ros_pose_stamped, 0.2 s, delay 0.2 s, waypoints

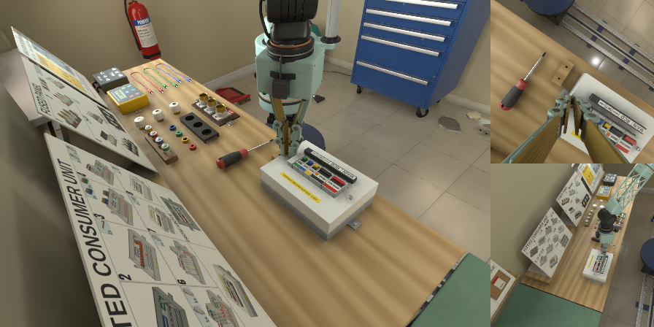R 768 290 92, 1 0 -100, 2 100 0, 7. Base. Camera 1275 465 534, -63 -39 -67, -44 89 -10
pose: {position: {x: 0.7683, y: 0.2900, z: 0.0923}, orientation: {x: 0.009, y: 1.000, z: 0.000, w: 0.003}}
gripper: {position: 0.0075}
base: {forward: 0.0000, left: 0.0000, turn_left: 0.000}

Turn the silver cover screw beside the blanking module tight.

pose: {position: {x: 0.7678, y: 0.2922, z: 0.0933}, orientation: {x: 0.183, y: 0.983, z: 0.000, w: 0.003}}
gripper: {position: 0.0051}
base: {forward: 0.0002, left: 0.0005, turn_left: -0.001}
